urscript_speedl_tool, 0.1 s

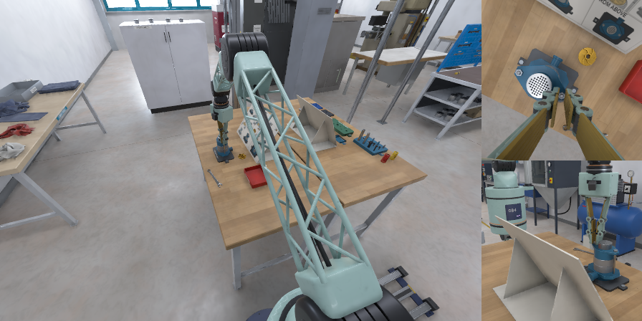R -111 704 992, 0 100 0, 65 0 -76, 12. Camera 858, 0 66 75, 100 0 0

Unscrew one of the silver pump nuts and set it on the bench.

speedl(in_tool([0.002, 0.001, 0.000, -0.01, -0.02, -1.51]), a=5)
rq_move(242)
